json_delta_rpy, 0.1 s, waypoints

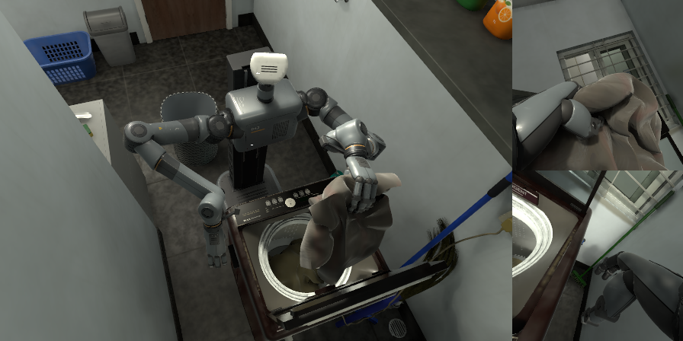R 502 -338 989, -4 4 -100, 96 -28 -5, 75, tips 16 1 124, 28 92 125, 6 92 125, -17 92 121. L 614 11 1396, 66 -45 -60, -66 3 -75, 2, tips 19 -44 120, 25 -63 125, 6 -61 125, -13 -56 122. Base. Camera 816 -377 2153, -44 21 -87, 36 93 5

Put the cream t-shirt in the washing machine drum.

{"right": {"position": {"x": -53.6, "y": -53.7, "z": -93.6}, "rotation": {"roll": 0.6, "pitch": 5.3, "yaw": -8.9}, "grip": 0.81, "thumb": {"thumb_x": 0.1, "thumb_y": -0.6, "thumb_z": 0.0}, "index": {"index_x": 0.0, "index_y": 1.5, "index_z": 0.0}, "middle": {"middle_x": 0.0, "middle_y": -0.3, "middle_z": 0.0}, "ring": {"ring_x": 0.0, "ring_y": 2.4, "ring_z": 0.0}}, "left": {"position": {"x": 2.8, "y": -1.5, "z": -125.3}, "rotation": {"roll": 7.5, "pitch": 4.4, "yaw": -7.2}, "grip": 0.00, "thumb": {"thumb_x": 3.6, "thumb_y": -29.8, "thumb_z": -17.5}, "index": {"index_x": -1.9, "index_y": 28.2, "index_z": -12.9}, "middle": {"middle_x": 0.0, "middle_y": 14.7, "middle_z": -7.2}, "ring": {"ring_x": 1.0, "ring_y": 6.5, "ring_z": -2.8}}}
